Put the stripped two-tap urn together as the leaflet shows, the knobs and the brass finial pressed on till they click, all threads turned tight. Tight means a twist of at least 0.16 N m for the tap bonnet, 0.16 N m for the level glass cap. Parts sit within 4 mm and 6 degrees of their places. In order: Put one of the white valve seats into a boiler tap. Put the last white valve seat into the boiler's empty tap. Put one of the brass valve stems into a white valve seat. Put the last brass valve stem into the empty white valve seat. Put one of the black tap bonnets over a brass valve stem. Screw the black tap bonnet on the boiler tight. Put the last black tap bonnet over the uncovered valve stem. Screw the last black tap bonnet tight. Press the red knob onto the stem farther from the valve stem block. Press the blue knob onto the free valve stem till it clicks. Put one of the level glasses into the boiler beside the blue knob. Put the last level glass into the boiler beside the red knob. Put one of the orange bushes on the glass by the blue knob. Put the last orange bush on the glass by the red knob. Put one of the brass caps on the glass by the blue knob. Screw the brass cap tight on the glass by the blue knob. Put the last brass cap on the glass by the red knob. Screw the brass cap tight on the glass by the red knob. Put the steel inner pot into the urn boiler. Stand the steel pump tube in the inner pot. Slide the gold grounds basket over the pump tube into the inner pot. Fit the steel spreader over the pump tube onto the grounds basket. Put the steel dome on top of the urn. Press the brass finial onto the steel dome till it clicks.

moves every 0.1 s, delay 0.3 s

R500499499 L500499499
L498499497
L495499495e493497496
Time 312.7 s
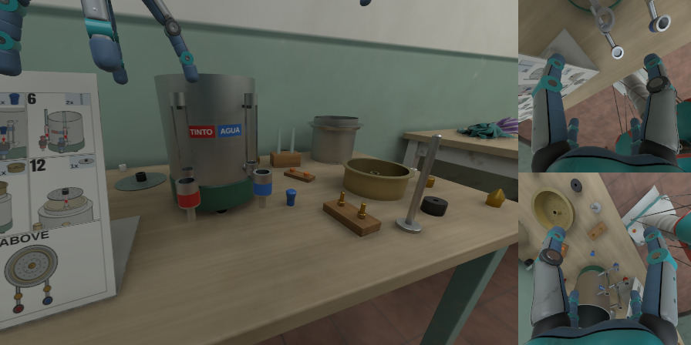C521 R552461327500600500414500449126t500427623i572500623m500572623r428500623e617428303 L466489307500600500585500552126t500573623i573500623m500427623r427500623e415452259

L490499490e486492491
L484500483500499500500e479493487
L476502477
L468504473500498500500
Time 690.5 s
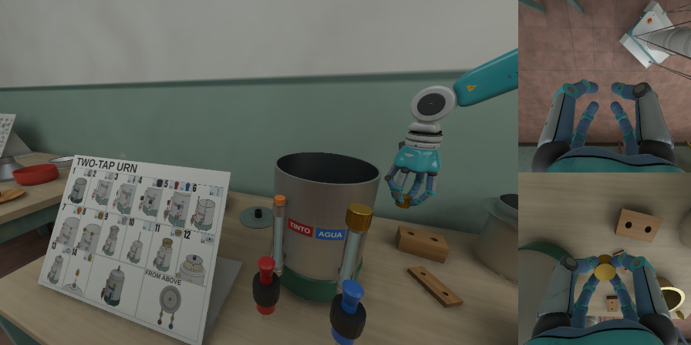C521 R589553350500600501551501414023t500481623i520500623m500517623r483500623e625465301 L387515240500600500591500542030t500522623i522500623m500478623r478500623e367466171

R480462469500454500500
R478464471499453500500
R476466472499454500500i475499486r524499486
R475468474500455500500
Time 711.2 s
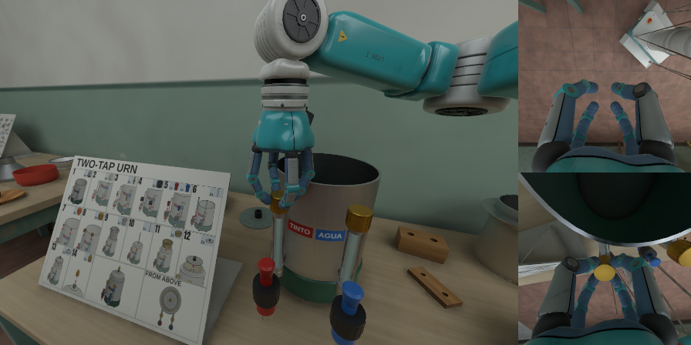C520 R508535316500600500503500400024t500482623i518500623m500519623r481500623e578494328 L387516240500600500590500543030t500522623i522500623m500478623r478500623e367466170

R500497499500540500500m499482491
R500497499500531500500
R500497499500522500500
R500497499500517500500
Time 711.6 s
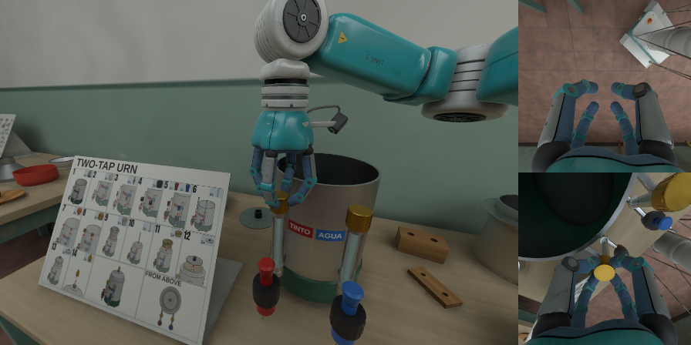C520 R508535316500600500445500417024t500482623i518500623m500519623r481500623e578496327 L387516240500600500590500543030t500522623i522500623m500478623r478500623e367466170

R500497499500511500500
R500497499500505500500
hold
hold
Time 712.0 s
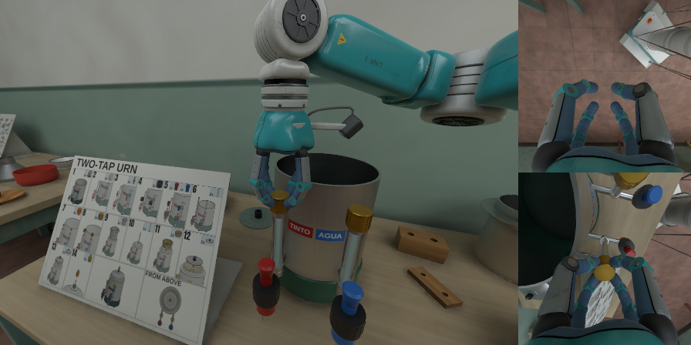C520 R508535316500600501418500443024t500482623i518500623m500519623r481500623e577497327 L387516240500600500590500543030t500522623i522500623m500478623r478500623e367466170

Rt500510495i487499493m499486493r515499493
Rt500504499i495500498m500495498r505500498
Rt500499500i501500500m500501500r499500500
Rt500498500i502500500m500502500r498500500
Rt500497500i503500500m500503500r497500500
Rt500497500i504500500m500504500r496500500
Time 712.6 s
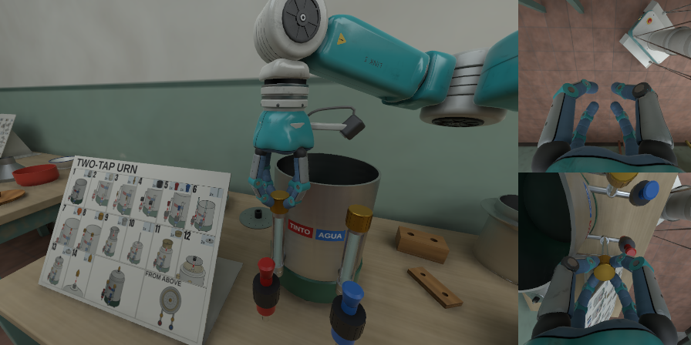C520 R508535316500600500415500447025t500481624i519500623m500519623r480500624e577497327 L387516240500600500590500543030t500522623i522500623m500478623r478500623e367466170

Rt500496499i504500500m500504500r495500499
Rr497500499
Rm500502500
hold
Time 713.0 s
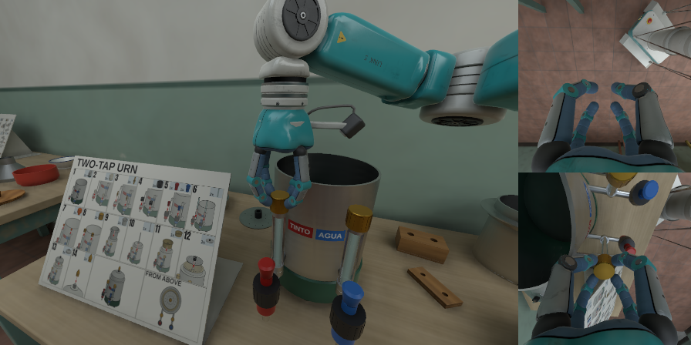C521 R510535316500600501415500447033t500477624i523500623m500523623r477500624e580498328 L390517240500600500590500543030t500522623i522500623m500478623r478500623e370467171

R501498500500499500500
R501493500500493500500e501491503
R500488499500486500500e500480505
R500491499500474500500e501473505
R500496499500462500500e502481503
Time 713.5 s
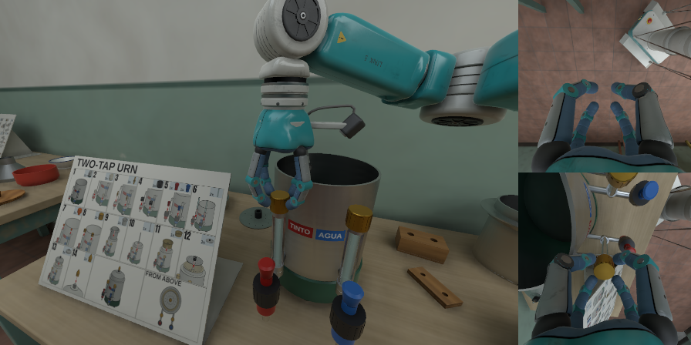C521 R511535316500600500416500446037t500474623i525500623m500525623r475500623e580498328 L390517240500600500590500543030t500522623i522500623m500478623r478500623e370467171

R501499499500453500500e501493501
R501499499500445500500
R501499500500442500500
R500498500500443501500
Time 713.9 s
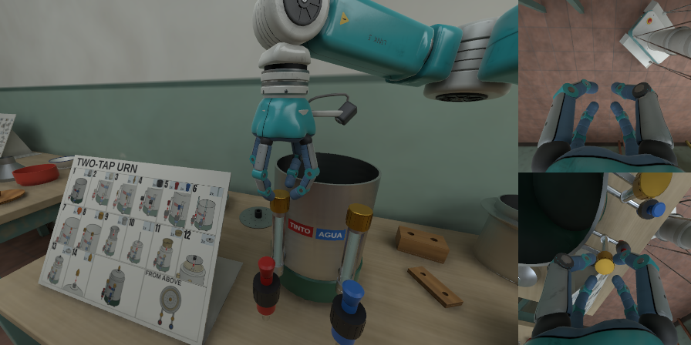C521 R508531316500600500441501419038t500474623i525500623m500525623r475500623e578488329 L387515240500600500591500542030t500522623i522500623m500478623r478500623e367466171

R500498499500442501500
R500499499500442500500
R500499499501442500500
R500499499501442500500
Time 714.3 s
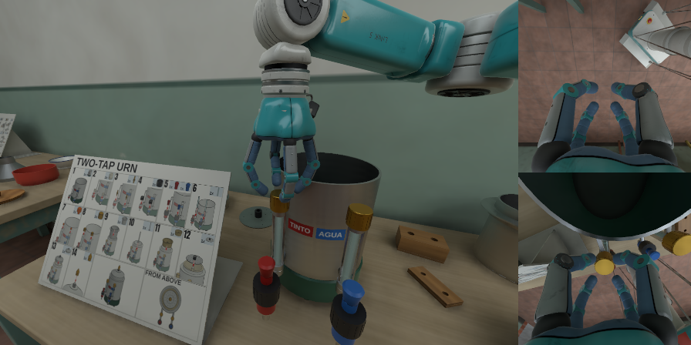C521 R508531316500600500533500405038t500474623i525500623m500525623r475500623e579486329 L387515240500600500591500542030t500522623i522500623m500478623r478500623e367466171

R501498500500442500500
R501498500500442500500
R501499499500443500500
R500499499500443500500
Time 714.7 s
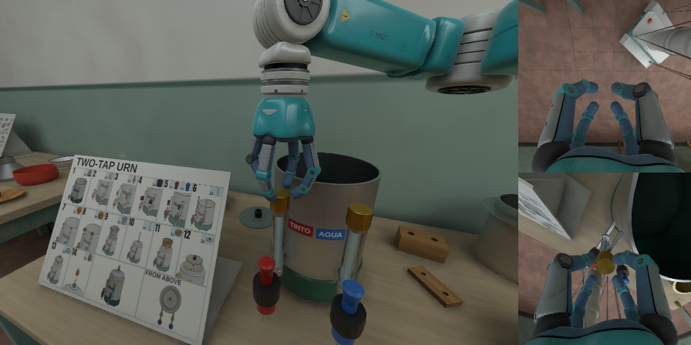C521 R508531315500600501589500455038t500474623i525500623m500525623r475500623e578485329 L387515240500600500591500542030t500522623i522500623m500478623r478500623e367466171

R500499499500442500500
R501499499500443500500
R501498500500442500500
R500498500500442500500
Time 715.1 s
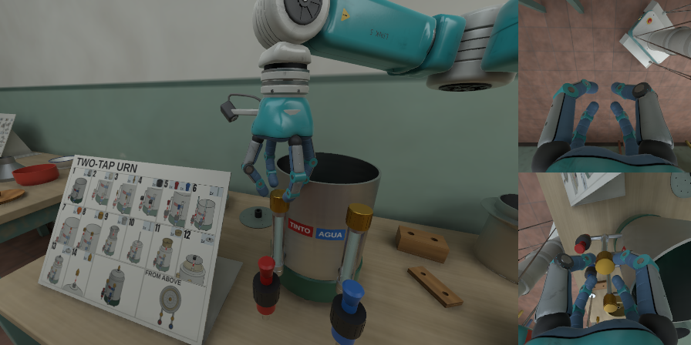C521 R508531316500600500591499541038t500474623i525500623m500525623r475500623e579484329 L387515240500600500591500542030t500522623i522500623m500478623r478500623e367466171

R500499499500442500500e502495501
R501499499500443500500
R501499500500442500500
R500499499500442500500
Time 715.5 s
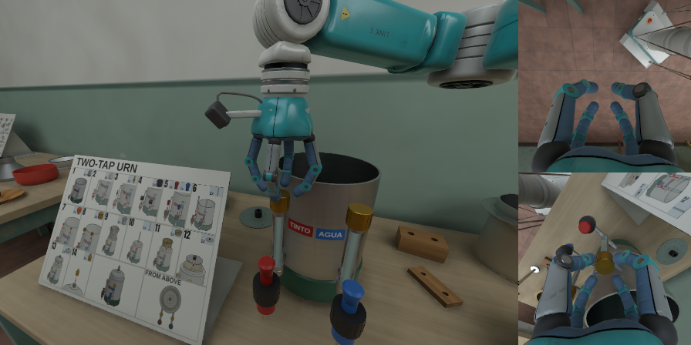C521 R508531316500600501527499596038t500474623i525500623m500525623r475500623e579483329 L387515240500600500591500542030t500522623i522500623m500478623r478500623e367466171

R500498499500443500500
R500498499500443500500
R500499500500449500500
R500500500500457500500
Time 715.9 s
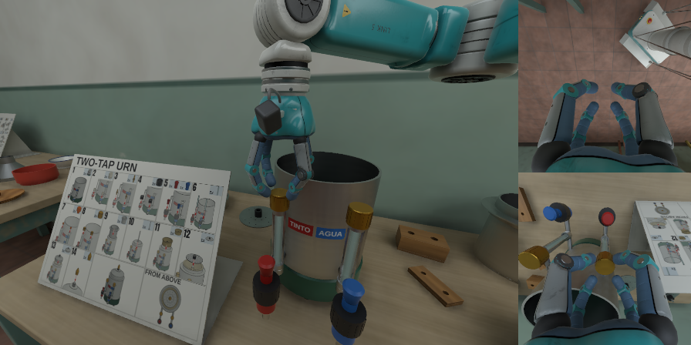C521 R509531316500600501443500582038t500474623i525500623m500525623r475500623e579481329 L387515240500600500591500542030t500522623i522500623m500478623r478500623e367465171

R500502499500469500500
R500505499500480500500
R501505499500490500500
R501503499500496500500
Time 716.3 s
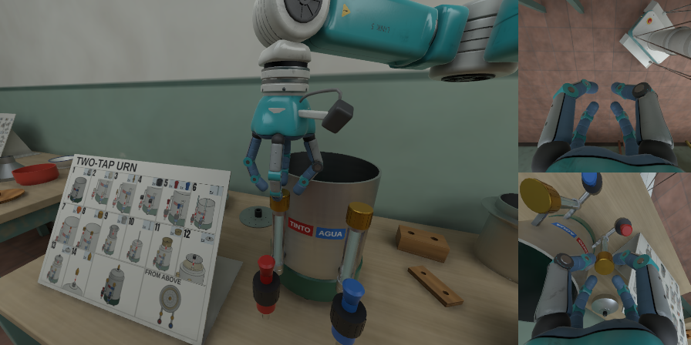C521 R508531316500600500402500520038t500474623i525500623m500525623r475500623e579481329 L387515240500600500591500542030t500522623i522500623m500478623r478500623e367465171

hold
R500500499
hold
hold
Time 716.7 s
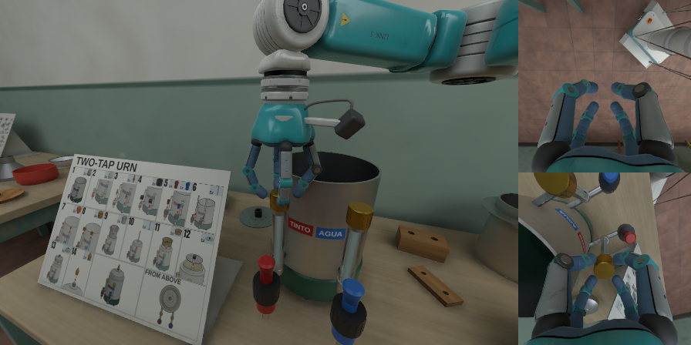C521 R508533316500600500400500500038t500474623i525500623m500525623r475500623e579482329 L387515240500600500591500542030t500522623i522500623m500478623r478500623e367465171

Rt500503500i496500500m500496500r504500500
Rt500504500i495500500m500495500
Rt500504500r504500500
Rt500504500i495500500m500495500r505500500
Rt500504500i495500500m500495500
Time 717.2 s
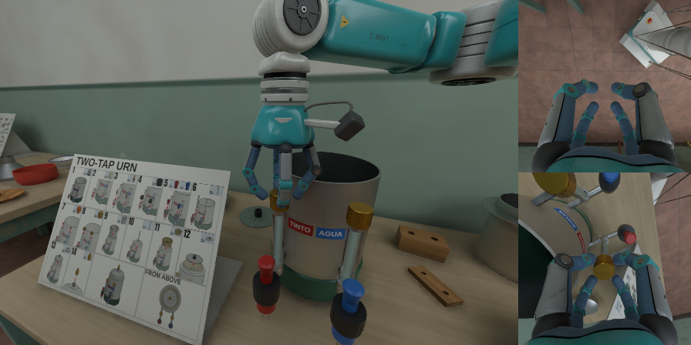C521 R508533315500600500400500500036t500475623i524500623m500525623r475500623e579482329 L387515240500600500591500542030t500522623i522500623m500478623r478500623e367465171

Rt500500501i495500500m500495500r499500500
Rt500503498i494500497m500494497r507500497
Rt500511495i485500492m500484492r517500492
R501499500t500513493i482500490m500482490r520500490
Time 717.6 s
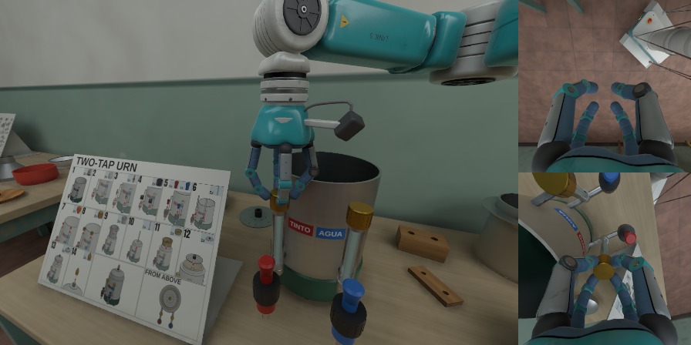C521 R508533315500600500400500500027t500479624i519500624m500519624r479500624e579482329 L387515240500600500591500542030t500522623i522500623m500478623r478500623e367465171

Rt500512494
R501497500500502500500r518500491
R501497500500511500500m500482491
R501497500500522500500t500512494i481500490m500481490r520500490
R500497500500534500500t500514493i479500488m500479488r522500488
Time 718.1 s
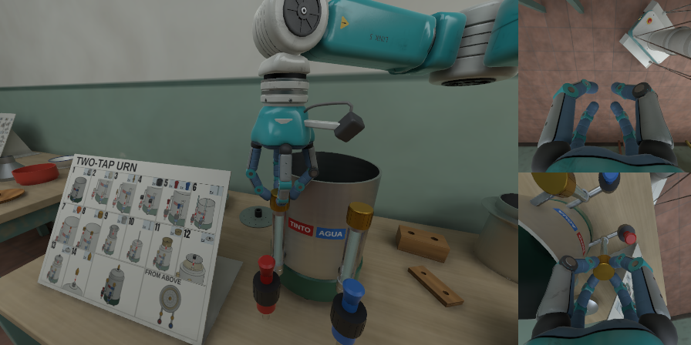C521 R508533315500600500400500500024t500481622i518500623m500518623r480500623e579482329 L387515240500600500591500542030t500522623i522500623m500478623r478500623e367465171

R501497499501542500500t500516492i476500486m500476486r524500486
R501497499501546500500
R501497499500547500500
R501497499500547500500
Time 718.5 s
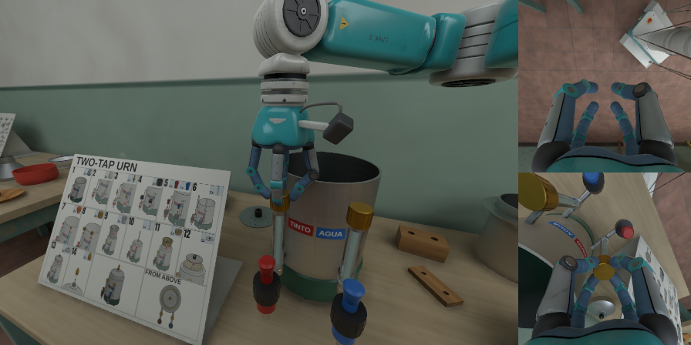C521 R508534315500600500405500531024t500481622i518500623m500518623r481500623e579483329 L387515240500600500591500542030t500522623i522500623m500478623r478500623e367465171

R501497499500546500500
R501497499500547500500
R501497499500547500500
R501497498500546500500
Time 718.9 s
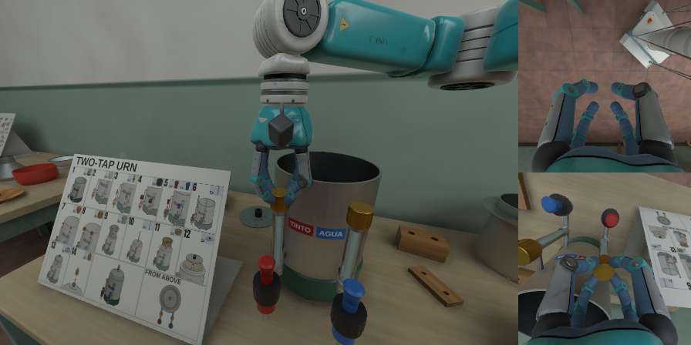C520 R505532319500600500447500585023t500481622i517500623m500518623r481500622e575482333 L384513243500600500590500543030t500522623i522500623m500478623r478500623e364464173

R501497498500547500500
R501497498500547500500
R500497498500547500500
R500496498500546500500
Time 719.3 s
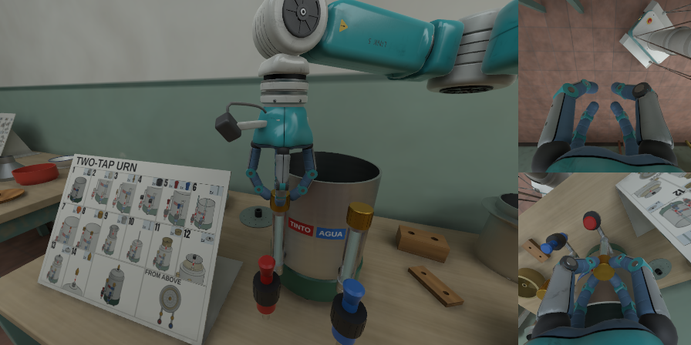C520 R505532319500600500515500599023t500481622i517500623m500518623r481500622e575484333 L384513243500600500590500543030t500522623i522500623m500478623r478500623e364464173

R500496498500546500500
R500496498500547500500
R500496498500547501500
R500496498500547501500
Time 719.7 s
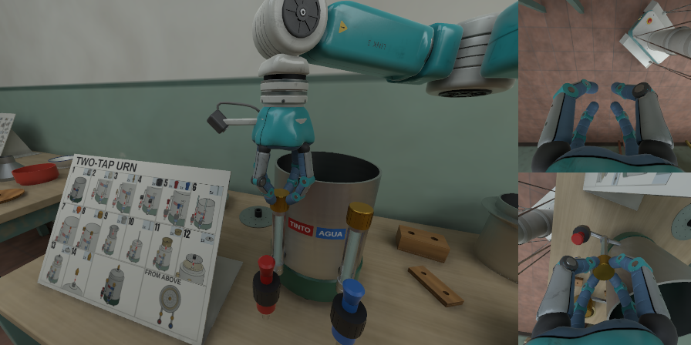C520 R505532319500600500576499565023t500481622i517500623m500518623r481500622e575485332 L384513243500600500590500543030t500522623i522500623m500478623r478500623e364464173

R499496498500546500500
R499496498500546500500
R499496498500547500500
R499496499500546500500
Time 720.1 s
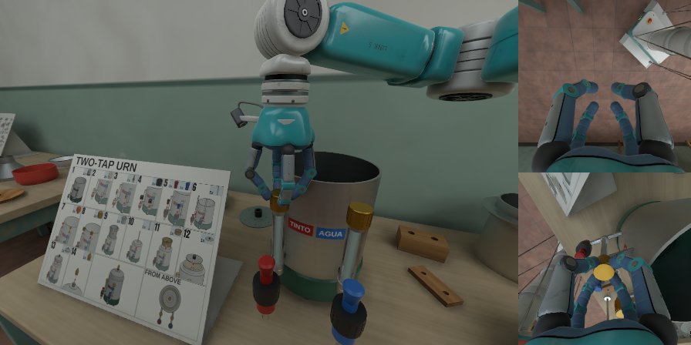C520 R505532319500600500600500498023t500481622i517500623m500518623r481500622e575486332 L384513243500600500590500543030t500522623i522500623m500478623r478500623e364464173

R499496499500547500500
R499496499500547500500
R499496499500547500500
R499496500501547501500
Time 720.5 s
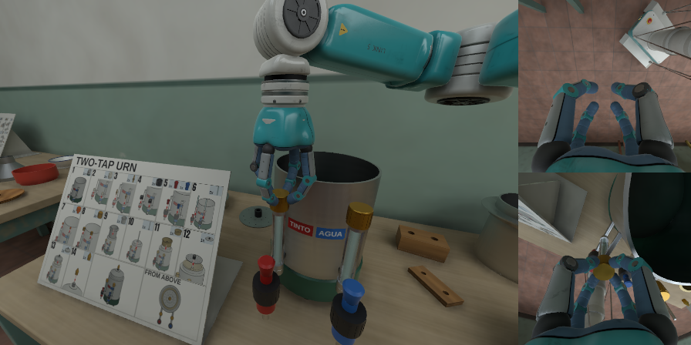C520 R505532319501600500575500434023t500481622i517500623m500518623r481500622e575488332 L384513243500600500590500543030t500522623i522500623m500478623r478500623e364464173

R499496500501546501500
R500496500500547500500
R500496500500547500500
R500496500500546500500
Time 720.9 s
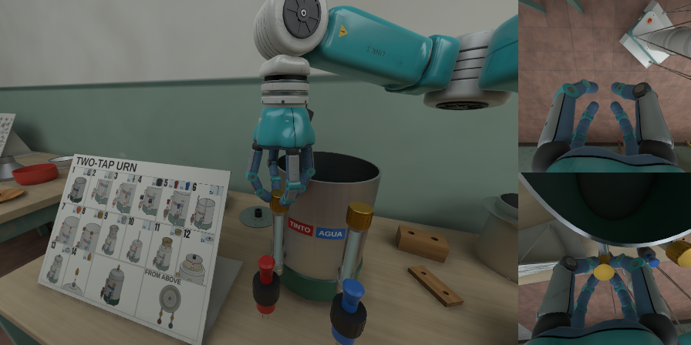C520 R505532319500600500513500401023t500481622i517500623m500518623r481500622e575490332 L384513243500600500590500543030t500522623i522500623m500478623r478500623e364464173

R500496500500540500500
R500496500500530500500
R500496500500521500500
R500496500501516500500
